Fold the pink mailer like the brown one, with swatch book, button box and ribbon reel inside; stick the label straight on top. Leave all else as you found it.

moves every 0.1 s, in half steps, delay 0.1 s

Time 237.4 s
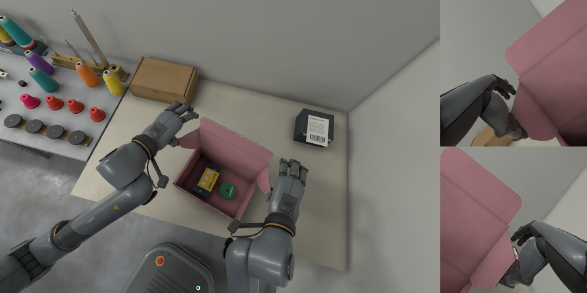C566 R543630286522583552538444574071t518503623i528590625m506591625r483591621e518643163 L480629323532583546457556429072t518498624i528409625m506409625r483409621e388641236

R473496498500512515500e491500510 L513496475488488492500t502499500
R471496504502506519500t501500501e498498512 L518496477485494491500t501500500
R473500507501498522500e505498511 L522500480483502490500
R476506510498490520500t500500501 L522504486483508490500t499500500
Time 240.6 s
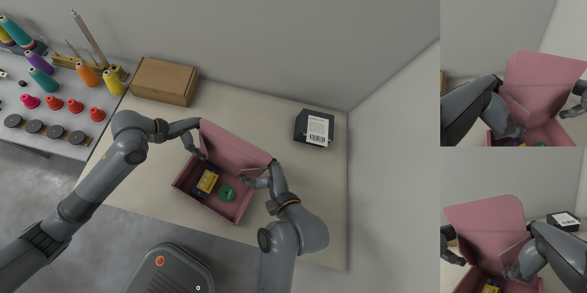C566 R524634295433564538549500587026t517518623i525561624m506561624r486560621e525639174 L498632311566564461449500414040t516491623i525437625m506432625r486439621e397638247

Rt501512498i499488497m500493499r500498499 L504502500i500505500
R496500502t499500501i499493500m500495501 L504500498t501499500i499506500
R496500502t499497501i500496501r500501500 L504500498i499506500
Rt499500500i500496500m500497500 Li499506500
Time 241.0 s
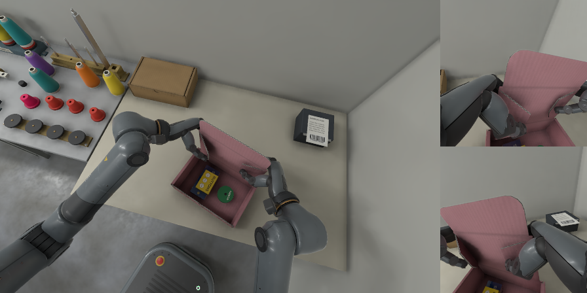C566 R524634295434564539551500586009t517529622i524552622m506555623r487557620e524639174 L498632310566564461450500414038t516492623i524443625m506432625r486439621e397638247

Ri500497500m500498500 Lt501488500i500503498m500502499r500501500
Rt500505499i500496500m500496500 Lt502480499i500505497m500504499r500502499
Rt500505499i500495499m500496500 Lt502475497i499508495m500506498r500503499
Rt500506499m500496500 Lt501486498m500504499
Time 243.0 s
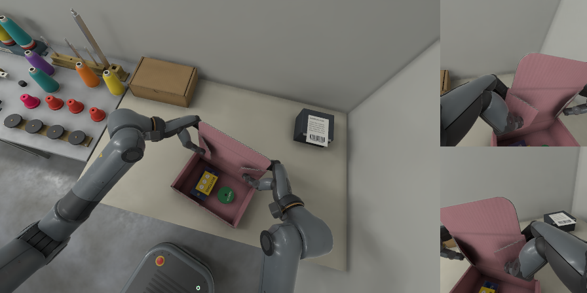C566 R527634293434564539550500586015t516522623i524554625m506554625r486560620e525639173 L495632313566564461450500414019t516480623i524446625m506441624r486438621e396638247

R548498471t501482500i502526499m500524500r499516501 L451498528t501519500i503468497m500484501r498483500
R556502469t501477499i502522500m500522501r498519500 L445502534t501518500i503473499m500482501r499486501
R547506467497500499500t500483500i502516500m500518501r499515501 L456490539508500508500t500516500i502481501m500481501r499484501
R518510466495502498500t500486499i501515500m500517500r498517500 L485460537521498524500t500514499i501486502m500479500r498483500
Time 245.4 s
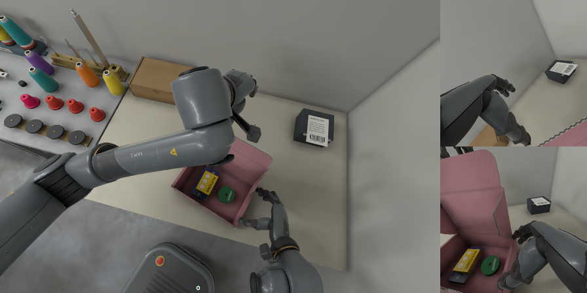C566 R529650270443574536559506581085t517496624i528598625m506597625r483598621e519642150 L515600322508599512450514415090t517507623i528400625m506400625r483400621e423604279

R501498497 L500502500
hold
L502500499
hold
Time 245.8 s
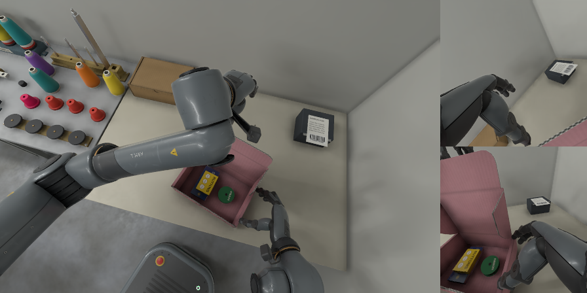C566 R529650269443574536559506581085t517496624i528598625m506597625r483598621e519642149 L515601322508599512450514415090t517507623i528400625m506400625r483400621e423604279

R501502502 L502500499498500501500
R498508505 L506502498
R494514511 L514502496497500503500
R495518509 L520504496497500503500
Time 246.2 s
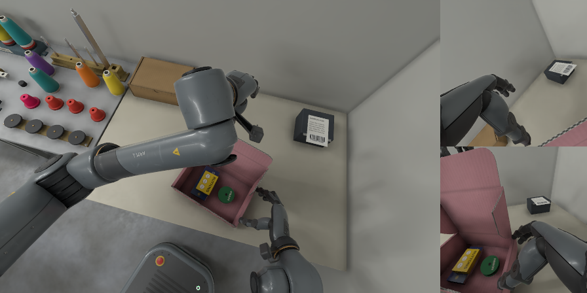C566 R529651270443574536559506581085t517496624i528598625m506597625r483598621e519642150 L516601322507599511450513415090t517507623i528400625m506400625r483400621e424604279

R499518503 L522504495496502502500
R500520500 L520504496496502502500
R498524501t497501500 L520504496494500502500
R496524500t495502500 L521506498
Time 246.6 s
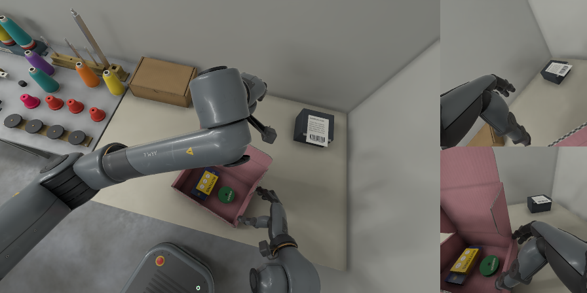C566 R529653271443574536559506581086t521495623i528598625m506597625r483598621e518642150 L520601321505599509449510415090t517507623i528400625m506400625r483400621e428602278

R494522501t493502500 L516504497496500502500
Rt492503501 L492500471500500500500
Rt491504501 L465498439504500498500
R494522501497500497500t490505501 L451502421509500496500
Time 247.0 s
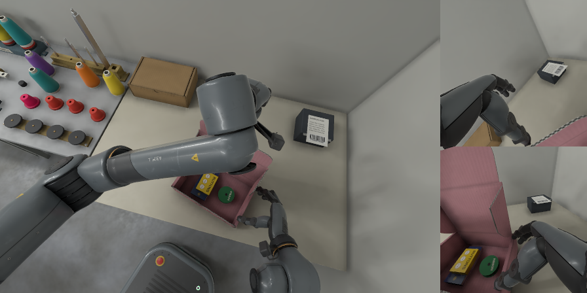C566 R529653271443573537559506580087t522494624i528597625m506597625r483598621e518643150 L521602315505600507449509415090t517507623i528400625m506400625r483400621e430602277

Rt489505500i500499500 L451508421510500493500e451546488
Rt488505500 L469510448
Rt488505499 L488506483
Rt488505499
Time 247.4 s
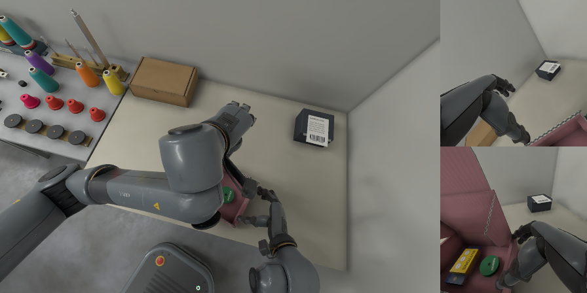C566 R529653271442574535559507580087t520494624i528598624m506597625r483598621e519642151 L512602302509599513449516415088t517505624i528400625m506400625r483400621e421611275

R497524499t488506499i500499501 L504502500t500502500
Rt487507500 L501502497500500500500
Rt487507500i500498501 L486512478506500498500t501503500
Rt486507500 L468526455509500496500
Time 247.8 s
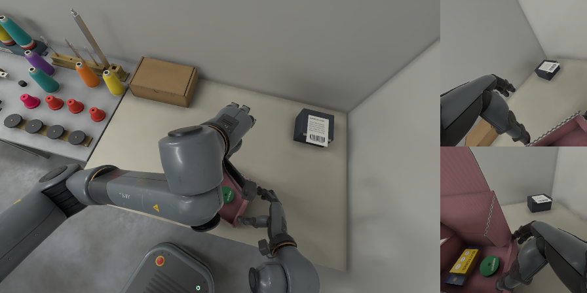C566 R528653271442574536559507580087t519494623i528598625m506597625r483598621e518642151 L512603301509599513449516415088t516505624i528400625m506400625r483400621e421611275

Rt486508500 L459542439509500496500t501503499
L459552435509500496500t500503499
Rt485508499 L462562438
Ri500498500 L467568442e449534472
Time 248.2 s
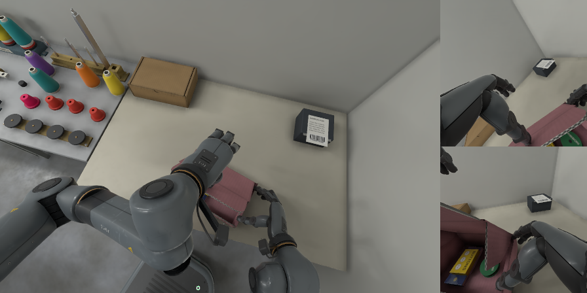C566 R528653271442574536559508580087t519494624i528598625m506597625r483598621e518642151 L503612287513597521450524417090t518506624i528400625m506400625r483400621e411620270

Rt485509499 L472576449494500502500t499502499e453530472
L474584455492500506500e457528471
Rt485510500 L480592463486500508500e462526468
Ri500497500 L484596472482500510500e467522468
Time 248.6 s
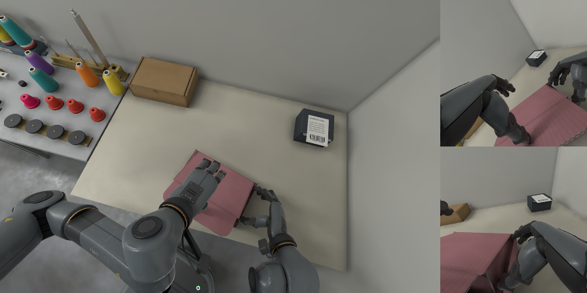C566 R528653271442574535559508580087t518494623i528598625m506597625r483598621e518643151 L496628276510598517450520416090t517507623i528400625m506400625r483400621e401627264

Rt485510500 L488590481485500511500t499502500e474518474
L493572490488500507500e481512482
Ri500497501 L498544496493500505500
Rt485511500 L502516499496500502500t500499500
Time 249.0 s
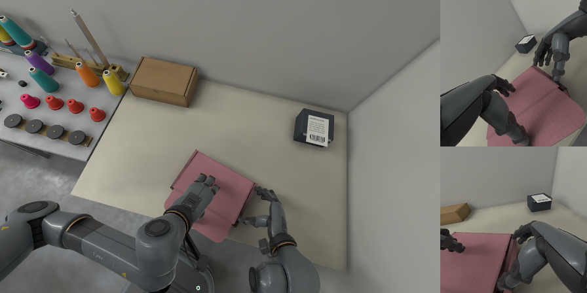C566 R528653271442574535559509580087t518495623i528598624m506597625r483598621e519643151 L494645272504600507449508414091t516508623i528400625m506400625r483400621e395631258

Ri500497501 L503506501
L502504504500500500500
hold
R500522500504498494500i500496501 L502504504t501500500
R511502504507490491500t486511499 L502518499495498504500
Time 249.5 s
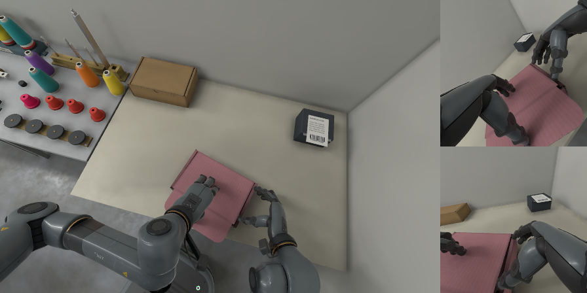C566 R528653271442574535559509580086t518495624i528598625m506597625r483598621e519643151 L494646271504600506449507414091t516507623i528400625m506400625r483400621e395631258

R524480509511478485500 L500534496490496507500
R527478523516466476500i500501500 L501532497504496498500
R518480536519456474500t505497500i500503499 L501524497521498489500
R511486541519452472500t511492501 L499528498528502484500t501498501
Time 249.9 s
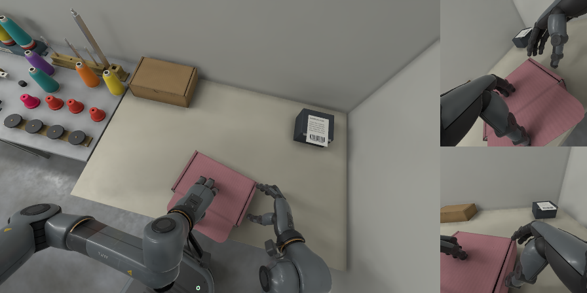C566 R532650273444577531547499588074t504505623i528594626m506597625r483598621e526640153 L494650271503600505451505413091t516508623i528400625m506401624r483400621e394632256

R510488544519452472500t511492501 L502528504526502485500
R513490545519452474500t506495500 L503526507523500488500
R513492545519452474500 L504522509516500491500t502497501
R510492544519452474500t501499500e530468559 L501504502500500500500
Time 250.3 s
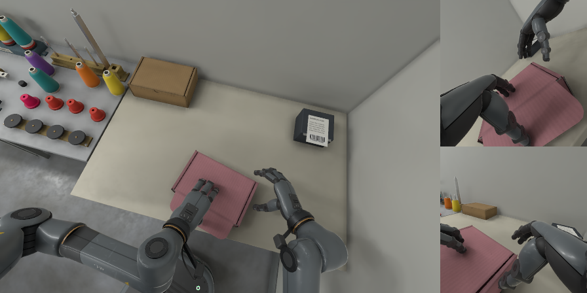C566 R534647282450584523510479597084t516497624i528597625m506597625r483598621e539633162 L494653271514596524453528416091t516508623i528400625m506400624r483400621e388632254

R507492543519452472500 L495486493484500509500
R504494540519452472500 L493468488482500510500t502497501e517498508
R499498538518452475500 L493456483486500508500e520498511
R483510542518450481500 L494450485486500508500
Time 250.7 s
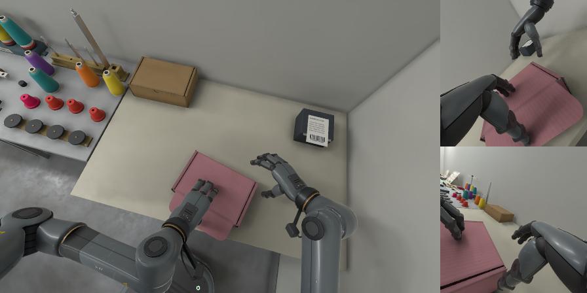C566 R537646291460590519470468590085t517496624i528597625m506597625r483598621e545625176 L493650270510598518452521415089t517506624i528400625m506400625r483400621e390632255

R469522548519448488500 L494450487486500508500
R454538550518448492500 L496462495493500503500t500501500
R440550548518450497500 L498476501502500499500
R427562533513466499500 L498488501506500498500t499501499
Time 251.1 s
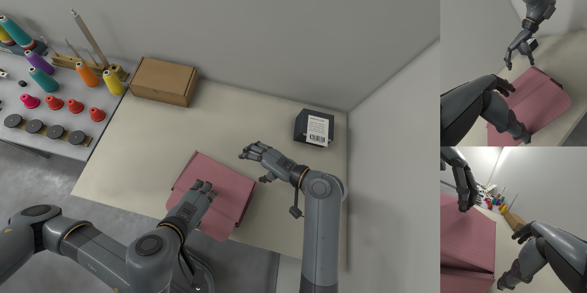C566 R531650301462591517436461566085t517496624i528597625m506597625r483598621e543618194 L492641267506599510451511414088t518505624i528400625m506400625r483400621e395632256

R425570519506486498500 Lt499501499
R453550507
Lt499501499
L502502499t499501500
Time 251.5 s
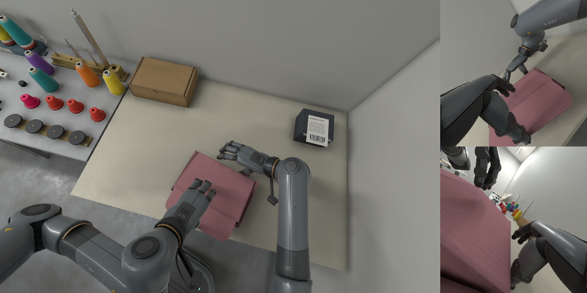C566 R516662306460590516426458553085t517496624i528597625m506597625r483598621e534616204 L491639267507599512451514414089t517506624i528400625m506400625r483400621e395632256

Lt499501500
hold
hold
R502500490500496500500 L503514486496498502500
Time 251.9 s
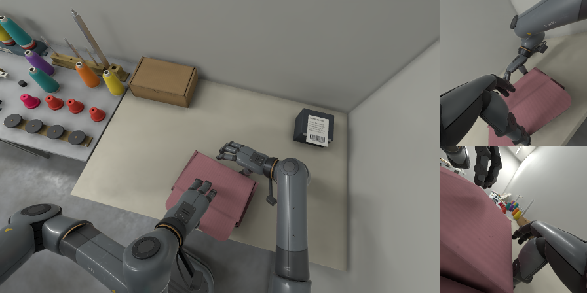C566 R516663306460590516426458553085t517496624i528597625m506597625r483598621e534617204 L492639267507599512451514414090t516507623i528400625m506400625r483400621e395632256

R502500484500494500500 L506526473494494502500
R502500488 L509520485498496501500
L509506505506498498500t501500500
L506500515511500495500
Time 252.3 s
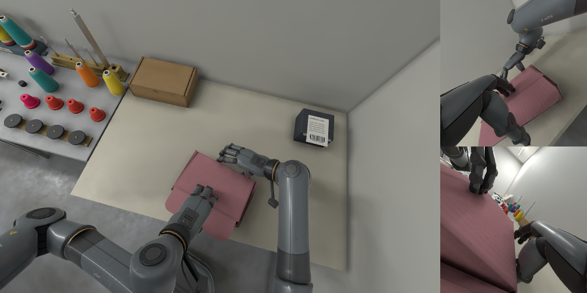C566 R517663304460590515425458551085t517496624i528597625m506597625r483598621e535617203 L493643264506599511453512412091t516507623i528400625m506400625r483400621e397634254

L507498517514500492500
L509500522514500492500
L514504529512500493500t500497501e492488517
L520510537510500493500t500494502
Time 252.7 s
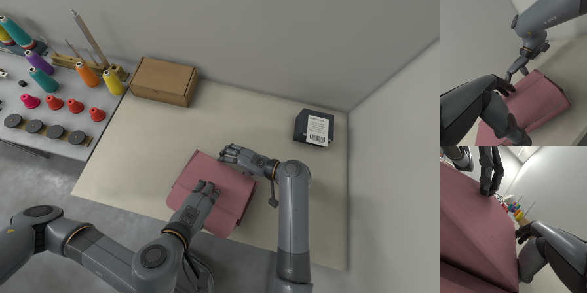C566 R517663304460590515425458551085t516496624i528597625m506597625r483598621e535617203 L495642269511597520454523414096t516512622i528400625m506400625r483400621e395633256

Rt502500500 L522512545509500496500t501491503
L523516549506500498500t501486504
Rt503500500 L522518545t501483505i500502501m500502500
L513514529t501490504i499507502m500504501r500503501
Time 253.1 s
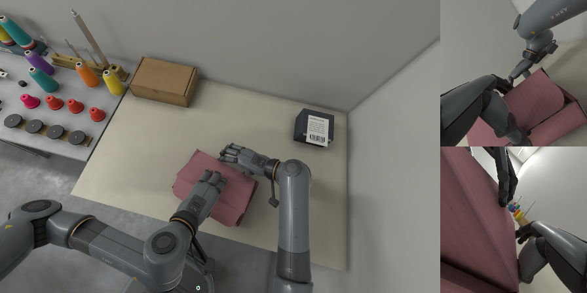C566 R517663304459590515425458551084t515496624i528597625m506597625r483598621e535617204 L499644276514595526455530416096t516515621i529398624m506398624r483400621e395630259

Rt503499500 Lt500495502
Ri500501500 Lt500498500
hold
Lt500497501
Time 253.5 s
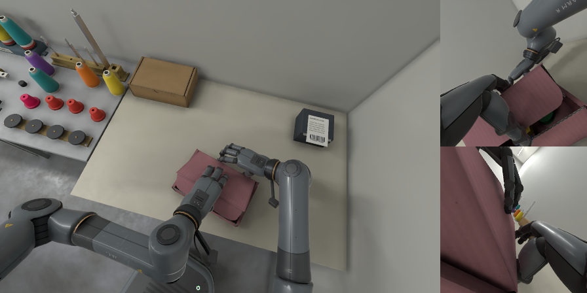C566 R517663304459590515425458551085t517496624i528597625m506597625r483598621e535617203 L501645279515595527455530416093t516510623i528401625m506400625r483402621e396630259

hold
Lm500501500
hold
hold
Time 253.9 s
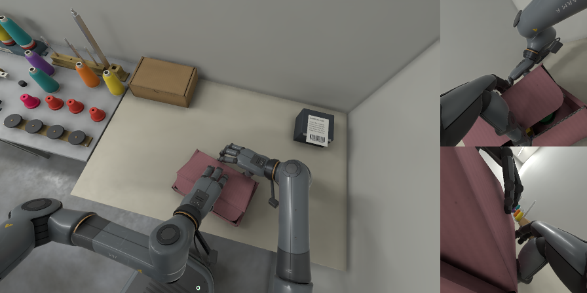C566 R517663304459590515425458551085t518496624i528597625m506597625r483598621e535617203 L501645279515595527455530416095t516512622i528401625m506400625r483402621e396630259

L500512511494502502500t500496501m500502500
Rt500500499 L500518520492504506500
L500522520488502507500t499496501
L501522513486500508500
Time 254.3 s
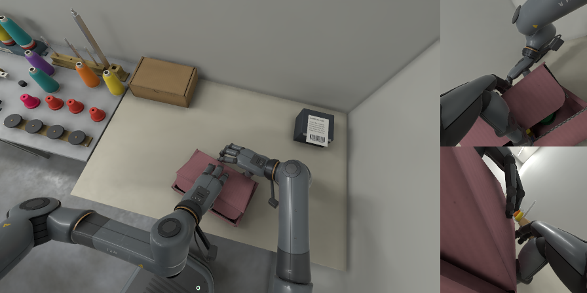C566 R517663304459590515425458551085t518496623i528597625m506597625r483598621e535617203 L501646282514596524453527416095t517512622i528401625m506401624r483402621e395630260

L500522504486500508500m500501500
Rt499500501 L499520503486500508500r500499500
L498518501488500507500i500504501
L498520501488500507500i500504501m500501501
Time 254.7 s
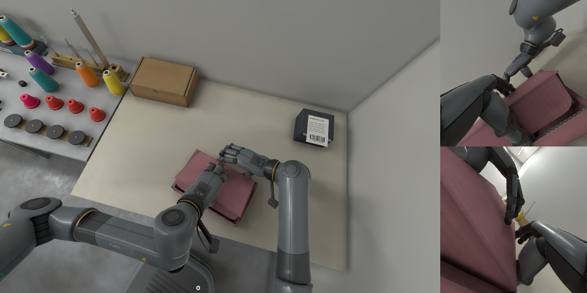C566 R517663304460590515425458551085t517495623i528597625m506597625r483598621e535617203 L501648282510598517452520415096t516512622i528400625m506400624r483402621e397629260

L498520501488500507500
Lt500497501i500504501
Li500504501m500502501
Rt501501500
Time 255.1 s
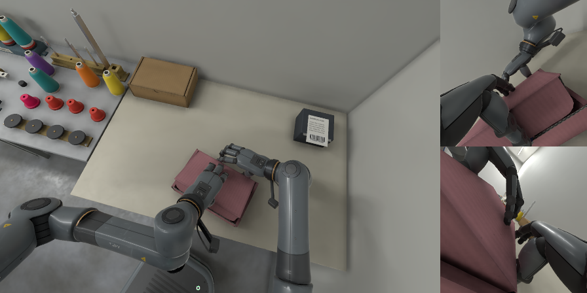C566 R517663304460590515425458551085t516496624i528597625m506597625r483598621e535617203 L501648282510598515452518414096t516513622i529399625m506398624r483401621e397630260

Lt501495502i500505501m500503501
Lt501494502i500506501m500505501
L500516504493500505500
Ri500501500 L501502506501500502500
Rt501499500 L501492508504500498500e498492510
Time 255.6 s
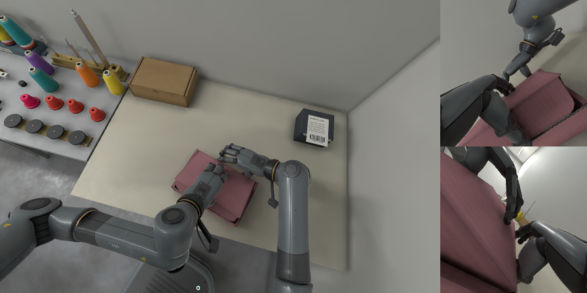C566 R517663304460590515425458551084t517497624i528597625m506597625r483598621e535617203 L501648282510598516452518414096t516514621i529399624m506398624r483401621e397630260

L504494509t500494502i500505501m500503500
L503502507t500493502m500499500
L501510506t501492503m500499500
L501514506497500503500
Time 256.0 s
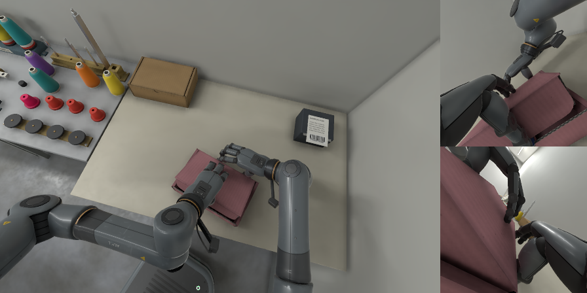C566 R517663304460590515425458552085t517496624i528598625m506597625r483598621e535617203 L502647283511598518452521415094t516514622i528403625m506402625r483401621e396629261

L501516506495500504500
L501520506492500506500
L501522506490500507500
L501522506490498507500
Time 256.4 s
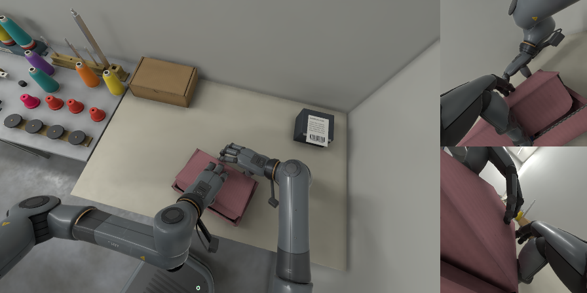C566 R517663304460590515425458552085t516496624i528598625m506597625r483598621e535617204 L501648282510598516451519415096t517514621i528400624m506399624r483401621e396629261

L501522506490498507500
hold
hold
L501524506497500503500
Rt502499500i500500499 L500526504504500500500
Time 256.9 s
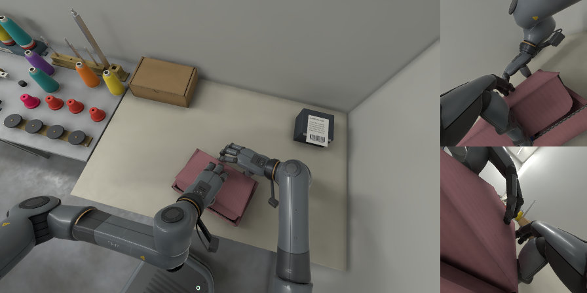C566 R517663304460590515426458552085t516496624i528597625m506597625r483598621e535617204 L501648282510598515451519415096t517514621i529399624m506398624r483401621e396629261

L500524504506498498500
L500520504506498498500
Rt503500500 L500518504502500499500
Ri500501500 L501514506
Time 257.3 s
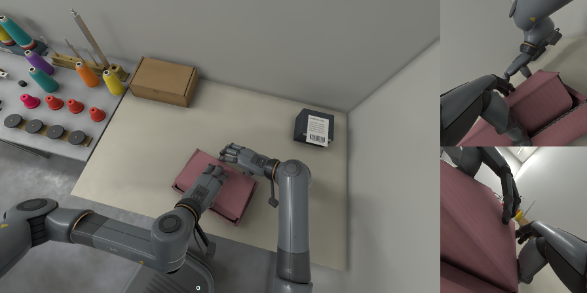C566 R517663304460590515425458552085t516496624i528597624m506597625r483598621e535617204 L501650282515596523452528417096t516514621i528400624m506399624r483401621e394630259

Li500504501m500502500
hold
Rt502497500i500503501m500502500r500502500 L501514506t500494502i500503501m500501500
L498516501t500498500i500501500
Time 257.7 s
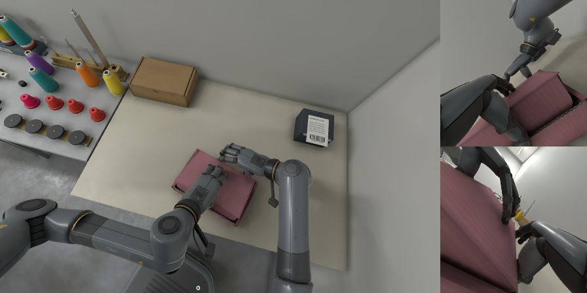C566 R517663304460590515425458552084t517496624i528597624m506597625r483598621e535617204 L501650282515596523452528417096t517513622i528400624m506399624r483401621e393630259

Rt501497500i500503500m500502500 L496518495497500503500t500501500i500499500m500499500r500499500
L495518493496500506500t500501499i500498500m500498500r500498500
L493516494491500508500t501502499i500498500m500497500r500497500
L493508494477498512500t501502499m500497500r500497500
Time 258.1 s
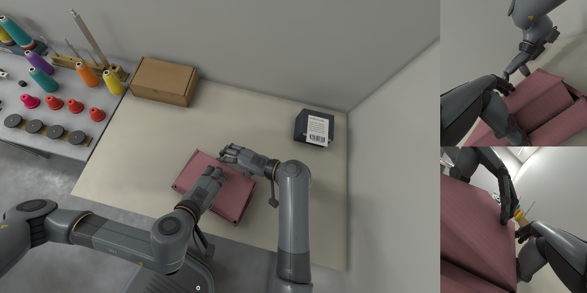C566 R517663304459590515425458551091t518492623i528600625m506599625r483599621e535617203 L500651281513597523452526416096t516515621i529398624m506398624r483400621e393630259

R498500501 L496502495467498519500i500497500m500497501r500496500
R503498507t500501500 L496504495467500519500m500498501e529494512
R507494512 L498508496474500516500
R514480512t499501500i500499500 L498516496480500513500
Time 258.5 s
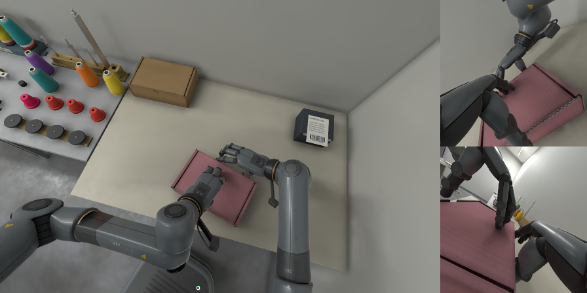C566 R517663304460590515425458551091t518492624i528600625m506599625r483599621e535617204 L499651279504600507451508413096t517517620i529395624m506392624r482396622e398630260

R523462508 L499520498484500509500m500504502
R534444498 Lm500506503
R539432490 L499520498m500507503
R544432481 L499500498496502502500m500508503
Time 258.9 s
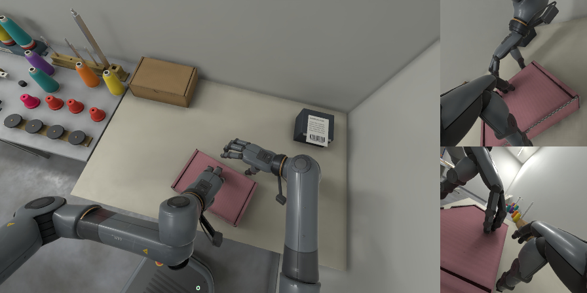C566 R521654305460590515425458551089t517494624i528599625m506599625r483599621e538614205 L499650279499600498451498413096t517517620i529396624m506388623r482395622e400629261

R545438478 L498480496502502499500m500510503
R529462486 L499478498502500499500m500509502
Lt500498501i500497499m500499500r500498500
R499498498 Lt500497502m500496499
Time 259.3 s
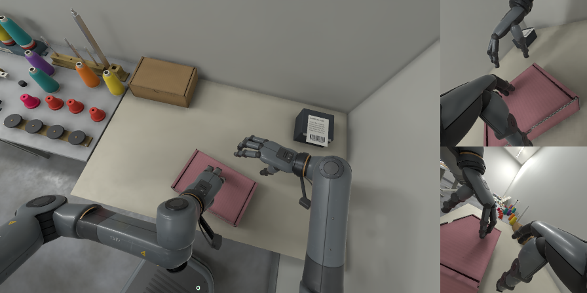C566 R530642301460590515425458551089t517494624i528599625m506599625r483599621e543612201 L499647278500600500450500413096t517517620i529396624m506397626r482395622e400629261

L498498501
Lt500497501
R504498498t500503500i500498500m500498500r500497500 L496496502
R529480487503502501500t500509500i499492500m500492500r501491500 L483476512502506499500
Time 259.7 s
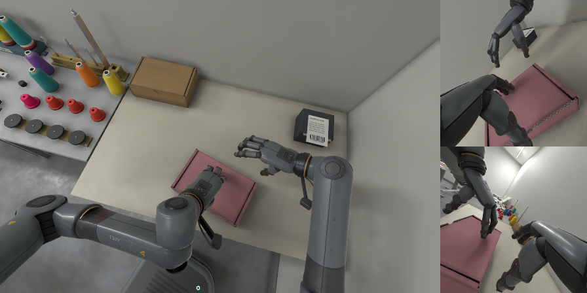C566 R530641301460590515425458551089t517494624i528599625m506599625r483599621e543612200 L499647278500600499450499413096t517514621i529393623m506393625r482393621e400629261

R559466479505508502500t500512500i499489500m500488500r501488500 L469458524500516500500i500501500
R572480486512524503500t500511500i499489500m500488500r501488500 L468466527501532502500
R575502498518540506500t500511500i499489500m500488500r501488500 L471484528502544504500
R574516505521546508500t500511500i499489500m500488500r501488500 L471494530500548504500
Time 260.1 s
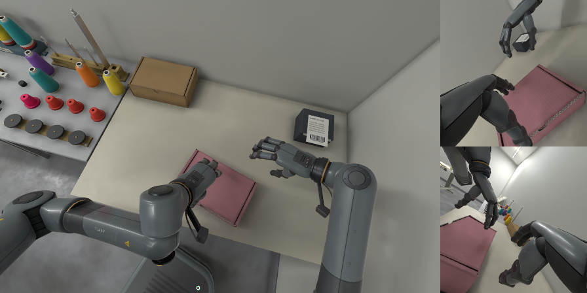C566 R540637299460589523430454555067t517505624i527588625m506588625r484588621e547613195 L493641282499600500440500420096t517513622i529395623m506393625r482393621e394626264

R572518510523548508500t499510500i499489500m500488500r501488500 L472496532500550504500
R572520510524548505500t500509500i499488500m500489500r501493500 L474496531499550503500
R574520510524548505500t500509500i499494500m500494500r500495500e485534461 L471496530501550502500e452460516
R572520511525548507500t500499500m500499500r500496500 L471496530502550504500
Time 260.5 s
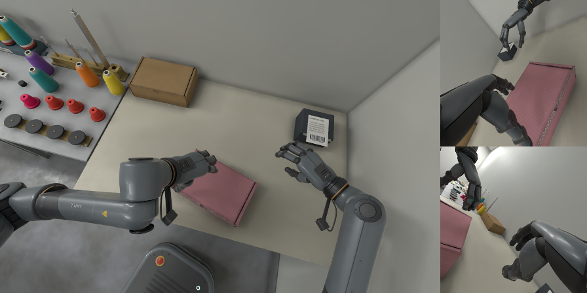C566 R554639301467582546452443566044t517516624i526576625m506575625r485575621e546621185 L488640288496600501417498444096t517513621i529394623m506393625r482393621e383620267

R571520513525548507500t500508498i499493498m500496499r500497500 L471496530500548504500
R571524513523548508500t500501500i500498500m500499500 L474496531499548503500
R569524514523548508500t500506499i500497499m500498499 L472496532501550502500
R565524515524548505500t501513498i500494499m500496499 L471496530502550504500
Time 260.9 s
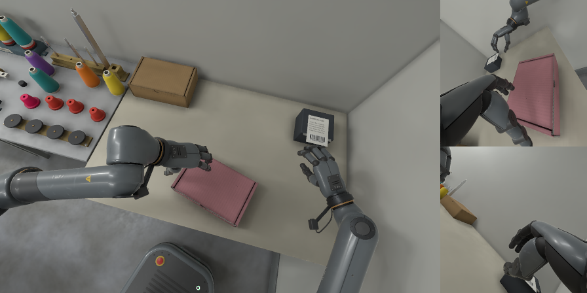C566 R571643304483570569479429567031t517522623i525568624m506570624r485570621e540628180 L482639295495600503402496478096t517513621i529394623m506393625r482393621e375611270

R560528522521548504500t500500501i500502500m500501500 L473496529500550504500
R543540545508548503500t500497501i500503501m500501501 L473496529500550504500
R527550562494544502500 L474496526500546504500
R509532546494528501500 L484498518501528502500
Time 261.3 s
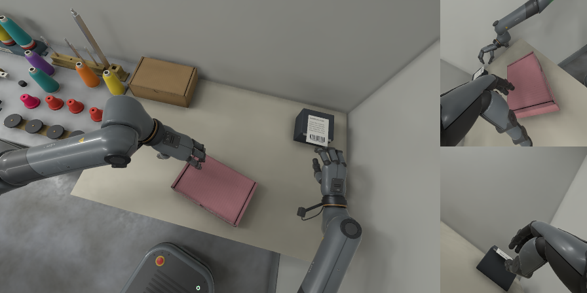C566 R587650310511559580508419558026t517527624i525568624m506569624r485570621e532631185 L475638302494600507402493521096t517513621i529394623m506393625r482393621e374605274

R501510517 L494500507500510500500
hold
R498498501
hold
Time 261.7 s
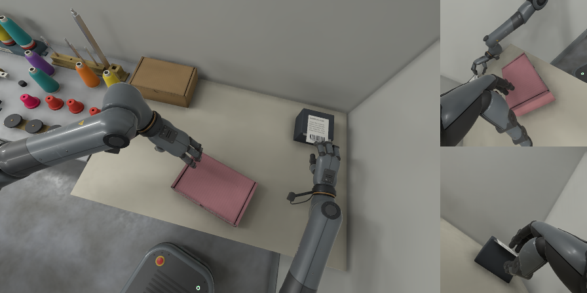C566 R589654316521561576516421559029t517524624i526570625m506570625r485570621e530629191 L473638304494600508406492533096t517513621i529394623m506393625r482393621e375603275

hold
hold
hold
hold
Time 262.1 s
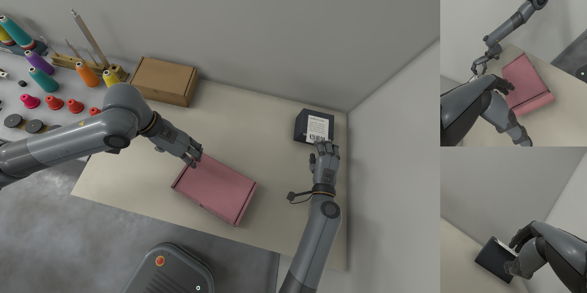C566 R589654316521561576516421559029t517524624i526570625m506570625r485570621e530629191 L473638304494600507406492533096t517513621i529394623m506393625r482393621e375603275

hold
R500500500
hold
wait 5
R507502525
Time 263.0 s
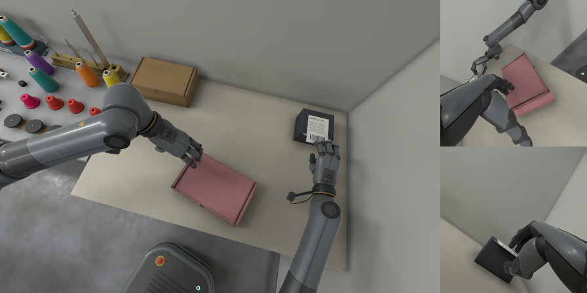C566 R589654316521561576516421559029t517524624i526570625m506570625r485570621e530629191 L473638304494600508406492533096t517513621i529394623m506393625r482393621e375603275

R513502546
R512500547498498501500
R505502533498498501500
R500500515
